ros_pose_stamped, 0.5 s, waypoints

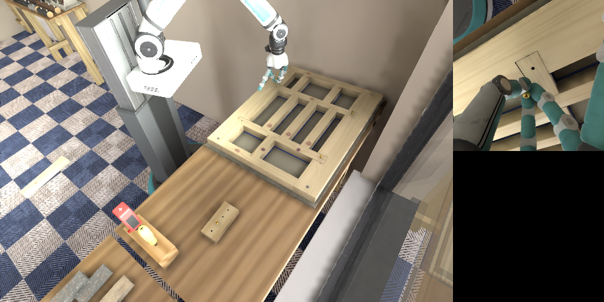R 521 277 99, 0 0 -100, 99 -17 0, 1, tips 0 -8 147, 108 -35 133, 5 5 148, -6 8 147, -110 -36 132. Base. Camera 782 -794 900, -32 55 -77, 92 37 -11
pose: {position: {x: 0.5207, y: 0.2774, z: 0.0988}, orientation: {x: 0.765, y: 0.644, z: -0.001, w: 0.002}}
gripper: {position: 0.0006}
thumb: {thumb_x: 0.0000, thumb_y: -0.0081, thumb_z: 0.1466}
index: {index_x: 0.1078, index_y: -0.0354, index_z: 0.1330}
middle: {middle_x: 0.0046, middle_y: 0.0049, middle_z: 0.1475}
ring: {ring_x: -0.0062, ring_y: 0.0080, ring_z: 0.1472}
little: {little_x: -0.1100, little_y: -0.0359, little_z: 0.1318}
base: {forward: 0.0000, left: 0.0000, turn_left: 0.000}

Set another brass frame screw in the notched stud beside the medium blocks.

pose: {position: {x: 0.5202, y: 0.2909, z: 0.0877}, orientation: {x: 0.765, y: 0.645, z: 0.002, w: -0.001}}
gripper: {position: 0.0003}
thumb: {thumb_x: 0.0000, thumb_y: -0.0054, thumb_z: 0.1453}
index: {index_x: 0.1079, index_y: -0.0355, index_z: 0.1329}
middle: {middle_x: 0.0039, middle_y: 0.0039, middle_z: 0.1469}
ring: {ring_x: -0.0047, ring_y: 0.0060, ring_z: 0.1458}
little: {little_x: -0.1105, little_y: -0.0353, little_z: 0.1315}
